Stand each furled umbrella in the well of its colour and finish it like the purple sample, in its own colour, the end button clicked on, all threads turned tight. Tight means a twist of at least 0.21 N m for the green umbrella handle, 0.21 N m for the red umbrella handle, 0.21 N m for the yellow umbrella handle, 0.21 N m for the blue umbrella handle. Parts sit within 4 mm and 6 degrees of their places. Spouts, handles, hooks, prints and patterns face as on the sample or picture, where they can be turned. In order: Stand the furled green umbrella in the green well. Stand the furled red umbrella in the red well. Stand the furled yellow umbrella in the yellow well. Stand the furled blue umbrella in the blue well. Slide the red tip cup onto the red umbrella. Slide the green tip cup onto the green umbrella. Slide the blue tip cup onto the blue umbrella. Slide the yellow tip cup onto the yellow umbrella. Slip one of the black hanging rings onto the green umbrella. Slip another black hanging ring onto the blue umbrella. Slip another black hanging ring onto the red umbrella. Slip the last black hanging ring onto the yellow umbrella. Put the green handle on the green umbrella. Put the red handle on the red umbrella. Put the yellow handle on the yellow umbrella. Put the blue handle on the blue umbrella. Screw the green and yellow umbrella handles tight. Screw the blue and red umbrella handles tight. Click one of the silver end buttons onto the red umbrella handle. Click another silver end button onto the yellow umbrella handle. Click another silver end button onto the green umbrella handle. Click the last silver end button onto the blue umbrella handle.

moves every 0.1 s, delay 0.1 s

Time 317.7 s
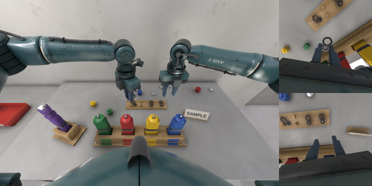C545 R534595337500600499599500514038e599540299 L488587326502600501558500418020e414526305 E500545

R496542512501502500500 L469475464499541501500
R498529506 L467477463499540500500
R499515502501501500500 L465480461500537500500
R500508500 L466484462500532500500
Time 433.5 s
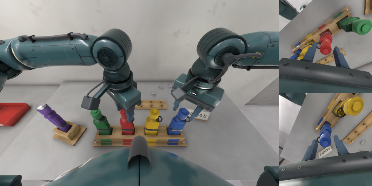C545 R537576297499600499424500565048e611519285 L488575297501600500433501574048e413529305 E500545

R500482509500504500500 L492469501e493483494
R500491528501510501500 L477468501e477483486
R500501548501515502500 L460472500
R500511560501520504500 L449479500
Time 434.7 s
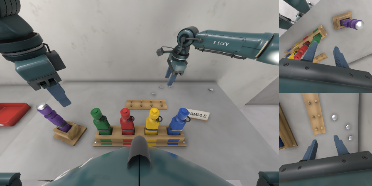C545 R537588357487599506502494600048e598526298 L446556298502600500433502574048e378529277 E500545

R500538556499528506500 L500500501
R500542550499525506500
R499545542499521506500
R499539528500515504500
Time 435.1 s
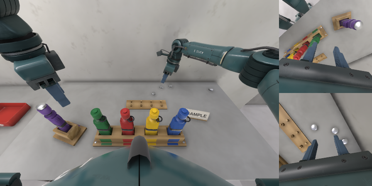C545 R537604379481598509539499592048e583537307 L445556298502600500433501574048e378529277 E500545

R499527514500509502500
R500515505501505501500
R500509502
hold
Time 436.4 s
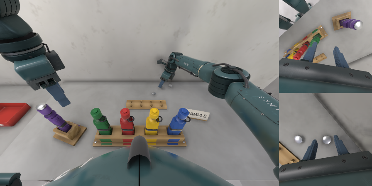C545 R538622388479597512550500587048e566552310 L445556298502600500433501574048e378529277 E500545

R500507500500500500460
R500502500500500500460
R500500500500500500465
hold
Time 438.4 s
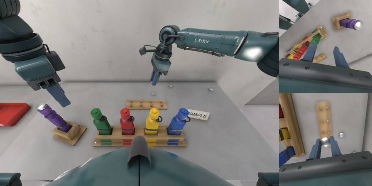C545 R514582346481598497483500599026e587527304 L445556298502600500433501574048e378529277 E500545

R468477445499477501500
R468478445499478502500
R467479444498478502500
R467481444498480502500
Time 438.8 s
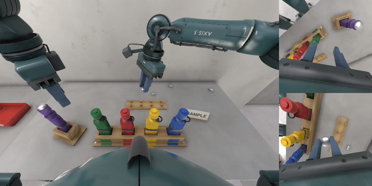C545 R500572320482598488449501586026e582520305 L445556298502600500433501574048e378529277 E500545

R468483445499482502500
R471487449499485502500
R477493460499489501500
R485500475499493501500
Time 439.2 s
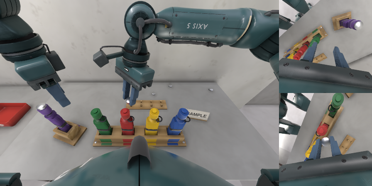C545 R488566299483597484431500573026e573516306 L445556298502600500433501574048e378529277 E500545

R493504489
R498505497
R500503500
hold
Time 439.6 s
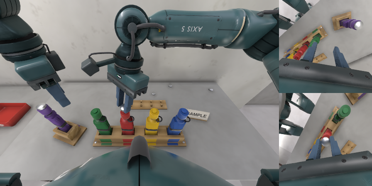C545 R486568296483597482429500571026e571517307 L445556298502600500433501574048e378529277 E500545

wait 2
R500503501
R499505501
R499506501
R499505500
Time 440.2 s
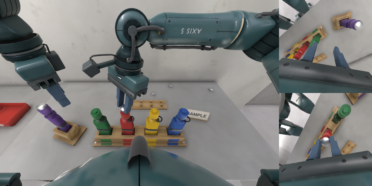C545 R486569297482597482430500571026e571518307 L445556298502600500433501574048e378529277 E500545

R500506500
R500506500
R500505500
R500503500
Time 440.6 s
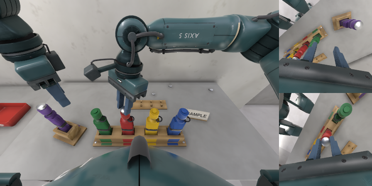C545 R486571297482597482429500571026e571519307 L445556298502600500433501574048e378529277 E500545

R500503500
R500502500
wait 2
R500505500
R500508500
R501510500
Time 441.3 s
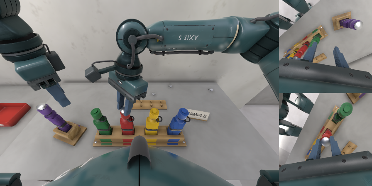C545 R486572297482597483430500571026e571519307 L445556298502600500433501574048e378529277 E500545

R501512500
R500513500
R500514500
hold
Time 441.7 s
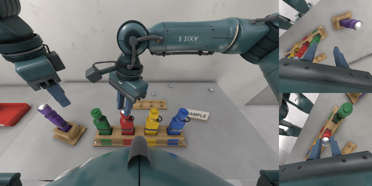C545 R486572297482597483430499571026e571520308 L445556298502600500433501574048e378529277 E500545

hold
R501511500
R501508500
R500505500
R500501500
hold
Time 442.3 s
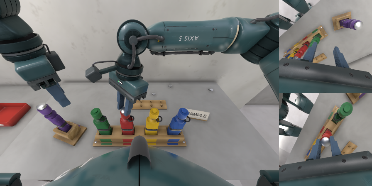C545 R486572297482597483430500571026e571519307 L445556298502600500433501574048e378529277 E500545

hold
hold
R501501500500500499518
hold
hold
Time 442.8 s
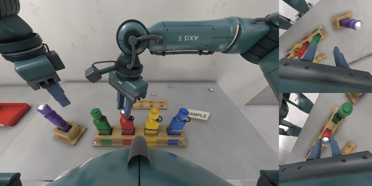C545 R486572297482597483430500571026e571519307 L445556298502600500433501574048e378529277 E500545

hold
hold
hold
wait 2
R499497500
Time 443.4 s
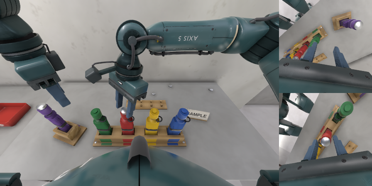C545 R486572297483597483430500571044e571519307 L445556298502600500433501574048e378529277 E500545

R500492500
R502489503
R507490509500503500500
R516495521501507500506 L500500500
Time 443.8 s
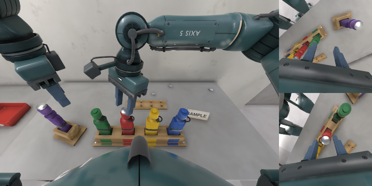C545 R487569298483597483430500571044e571518307 L445556298502600500433501574048e378529277 E500545

R527501537502513500500
R536507548502517500500
R539511552502520500500
R539513552502522500500
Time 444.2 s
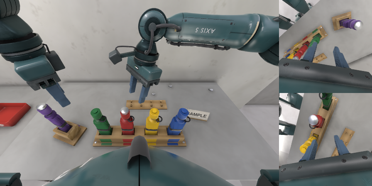C545 R498570313480597488445499583050e581519304 L445556298502600500433501574048e378529276 E500545

R538515552503524500500e526507490
R537516551503525501500e521506491
R538516552503526502500
R538517552502527503500
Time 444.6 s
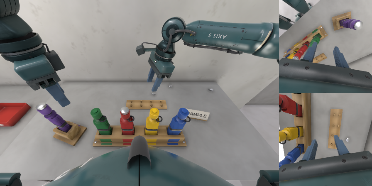C545 R514576335477597499477495597050e592522300 L445556298502600500433501574048e378529277 E500545

R537519551502527504500
R537521551502527505500
R537522550502526506500
R536522549502525506500
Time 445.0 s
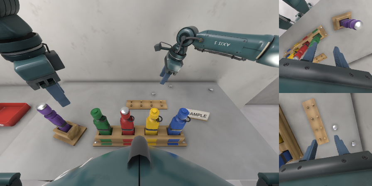C545 R529584356473596511515493599050e598528298 L445556298502600500433501574048e378529277 E500545

R536524549502525506500
R535528548501524507500
R534531548501522508500
R531535544501520508500
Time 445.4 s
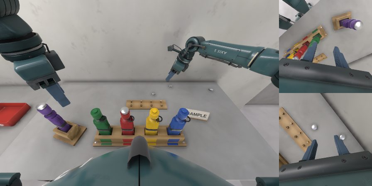C545 R545595376470593522549495587050e599535299 L445556298502600500433501574048e378529277 E500545

R527539539501517507500
R519537529501514505500
R510528517501509503500
R502517507501504502500
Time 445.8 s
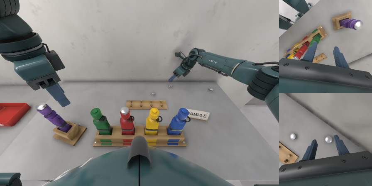C545 R555610390468590530568499573050e593546302 L445556298502600500433501574048e378529276 E500545

R499510502500502501500
R499505501500501501500
hold
hold
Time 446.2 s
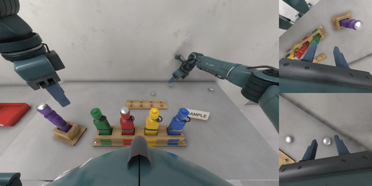C545 R555614392467589531570501571050e591549303 L445556298502600500433501574048e378529277 E500545

hold
R500506500
R500514500
R499521500501501499500
R499523500
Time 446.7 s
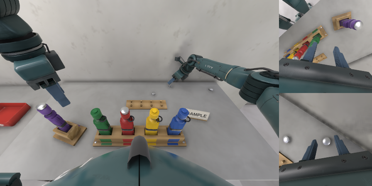C545 R555618392468589531570500571050e590551303 L445556298502600500433501574048e378529277 E500545

R499520499
R500513500500500500460
R500506500500500500460
R500502500500500500460
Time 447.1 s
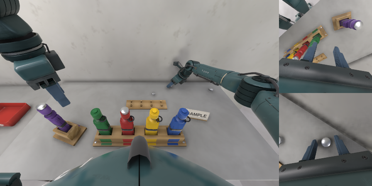C545 R555625391468589532570499571050e588555303 L445556298502600500433501574048e378529277 E500545

hold
hold
hold
R500500500500500500460
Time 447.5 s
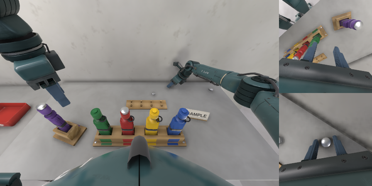C545 R555625391468589532570499571037e588555303 L445556298502600500433501574048e378529277 E500545

R500500500500500500467
hold
hold
R500499500
R500493500
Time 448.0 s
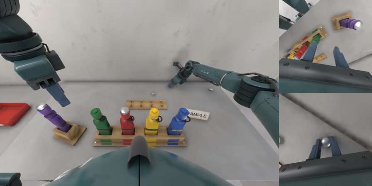C545 R555625391468589532570499571026e588555303 L445556298502600500433501574048e378529277 E500545

R500485499500499500500
R497472494499495499500
R494461487499491498500
R488454475499487497500
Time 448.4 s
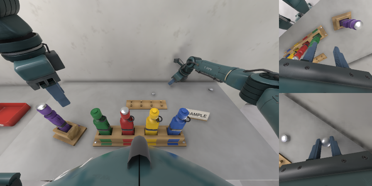C545 R554617390468590530567499574026e590552303 L445556298502600500433501574048e378529276 E500545

R483453464498483497500
R479457456498481497500e522471487 Le500500500
R477460452497479497500
R476465449497478497500
